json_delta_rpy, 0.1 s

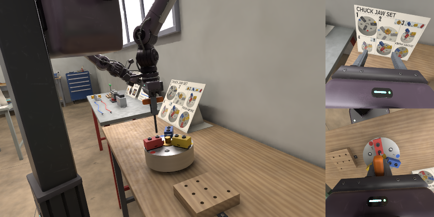R 279 -15 1020, 0 0 -100, 43 90 0, 17. L 540 374 1060, 81 -15 -57, -18 -98 0, 70. Base. Camera -198 -628 1232, 63 73 -26, 74 -67 -10

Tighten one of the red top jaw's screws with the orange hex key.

{"right": {"position": {"x": 0.4, "y": -0.2, "z": -4.2}, "grip": 0.00}}
